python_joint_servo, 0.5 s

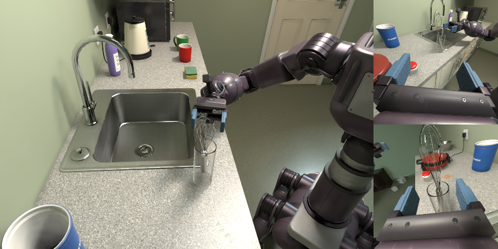R joints -20 45 24 131 -76 30 -45, 440 -394 187, 85 52 -2, 52 -85 0, 76. L joints 38 18 -3 104 101 -79 127, 565 64 246, -7 -100 -7, -99 8 -13, 94. Torso joints 257. Camera 921 -72 630, -60 -51 -62, -66 75 2
right.servo_j([-0.348, 0.780, 0.424, 2.284, -1.334, 0.519, -0.788])
right.gripper.move(0.076)
left.servo_j([0.660, 0.310, -0.050, 1.815, 1.757, -1.384, 2.216])
left.gripper.move(0.094)
torso.move(0.257)

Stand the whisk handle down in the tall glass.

right.servo_j([-0.412, 0.746, 0.526, 2.308, -1.244, 0.585, -0.839])
